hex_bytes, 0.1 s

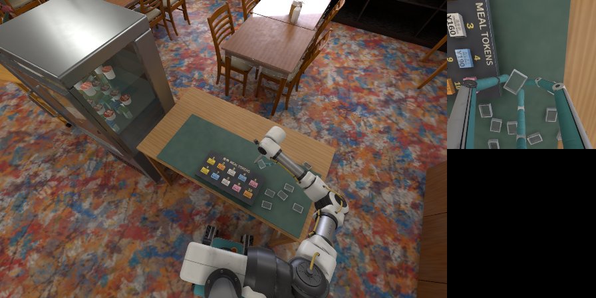R 236 1050 485, 0 100 1, 90 0 44, 30, tips 0 -39 201, 12 6 200, -12 5 199. Base. Camera 1127, 0 88 48, 100 0 0

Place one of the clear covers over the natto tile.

800800800800800800E99800800800800800800800800800800800800
